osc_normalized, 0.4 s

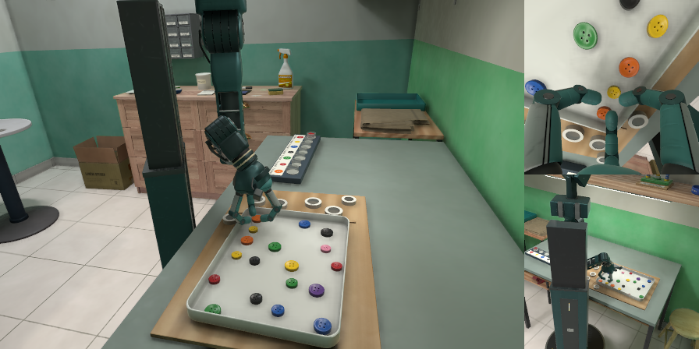R 97 -236 47, 0 0 -100, -85 52 0, 27, tips 0 -25 136, 18 10 136, -18 10 136. Base. Camera -19 -975 509, 17 90 -41, 98 -21 -4

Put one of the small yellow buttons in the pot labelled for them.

[-0.021, 0.004, 0.000, -0.012, -0.007, 0.101, 0.63, 0.000, 0.000, -0.003, 0.001, 0.000, -0.004, -0.002, -0.006, -0.005, 0.000, 0.000, 0.000]
